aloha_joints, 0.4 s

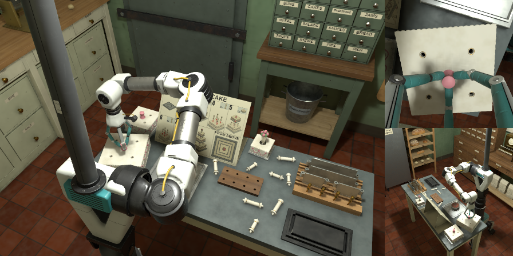R joints 112 -3 -105 88 -74 75 106, 414 193 100, 0 -1 -100, -95 32 0, 19, tips 0 -16 199, 13 8 199, -14 8 200. Torso joints 261. Base. Camera -327 -438 1098, 66 27 -70, 35 -94 -3
[1.946, -0.052, -1.841, 1.539, -1.299, 1.312, 1.845, 0.11, 0.000, -0.016, 0.199, 0.013, 0.008, 0.199, -0.014, 0.008, 0.200, 0.261, 0.000, 0.000, 0.000]

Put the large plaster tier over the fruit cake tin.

[1.998, -0.005, -1.799, 1.576, -1.257, 1.356, 1.853, 0.03, 0.000, -0.008, 0.197, 0.003, 0.002, 0.195, -0.002, 0.001, 0.195, 0.261, 0.000, 0.000, 0.000]
